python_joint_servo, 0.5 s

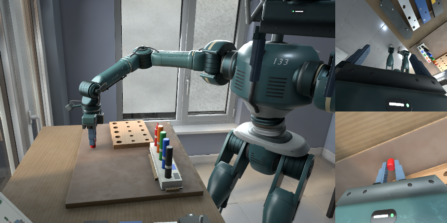R joints 91 63 -110 75 -85 72 -128, 491 -464 50, 0 -1 -100, -66 -75 1, 20. L joints 138 27 -124 65 -49 101 -150, 508 225 423, 0 0 -100, 0 -100 0, 110. Torso joints 380. Base. Camera 950 371 509, -68 -65 -34, -70 71 4
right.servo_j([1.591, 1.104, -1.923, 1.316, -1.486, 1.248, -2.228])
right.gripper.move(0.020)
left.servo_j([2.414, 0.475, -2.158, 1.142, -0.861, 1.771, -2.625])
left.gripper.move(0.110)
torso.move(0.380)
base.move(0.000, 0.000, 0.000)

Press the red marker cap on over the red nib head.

right.servo_j([1.719, 1.255, -1.890, 1.748, -1.567, 1.389, -1.940])
right.gripper.move(0.012)
